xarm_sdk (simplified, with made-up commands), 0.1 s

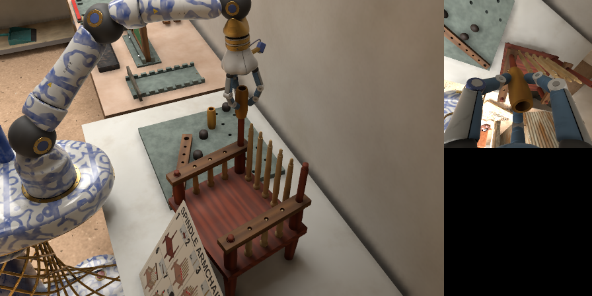R 590 -116 413, 3 -15 -99, -4 -99 15, 26, tips 0 -21 146, 17 10 146, -19 11 146. Base. Camera 222 -918 1064, 26 68 -68, 93 -37 -1
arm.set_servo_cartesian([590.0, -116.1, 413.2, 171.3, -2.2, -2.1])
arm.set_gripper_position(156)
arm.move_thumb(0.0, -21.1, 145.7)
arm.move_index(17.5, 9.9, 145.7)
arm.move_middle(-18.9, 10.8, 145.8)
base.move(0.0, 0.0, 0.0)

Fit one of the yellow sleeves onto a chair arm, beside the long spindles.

arm.set_servo_cartesian([590.1, -116.0, 403.9, 171.3, -2.2, -2.1])
arm.set_gripper_position(69)
arm.move_thumb(0.0, -11.1, 141.6)
arm.move_index(4.5, 3.6, 139.7)
arm.move_middle(-4.3, 2.2, 138.5)
base.move(-0.1, -0.1, 0.0)
